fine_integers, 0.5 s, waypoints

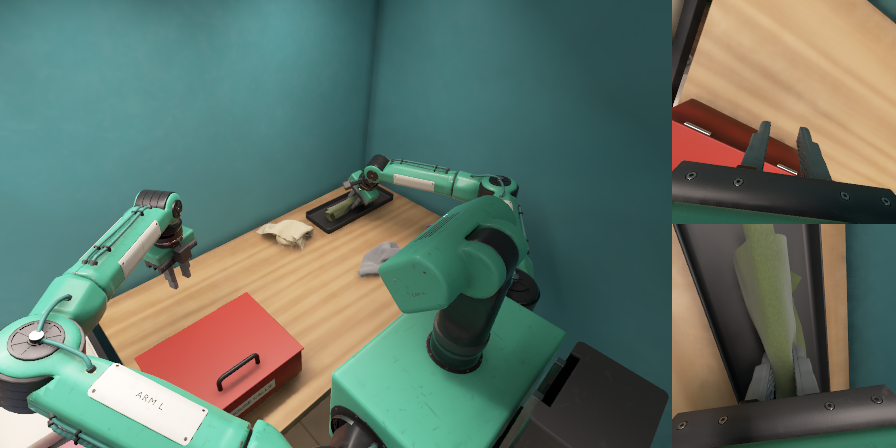R 733 -507 38, 48 0 -88, 88 0 48, 20. L 663 165 153, 1 -1 -100, 35 -94 1, 31. Base. Camera -63 374 841, 56 -56 -61, -69 -72 3
73271,-50682,3768,19457,19354,4951,2017,66308,16508,15330,30831,5528,73,3096,0,0,0

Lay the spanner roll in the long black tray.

74161,-50578,3535,21274,21179,1951,1445,66310,16535,15321,30817,5526,65,3096,0,-1,-2
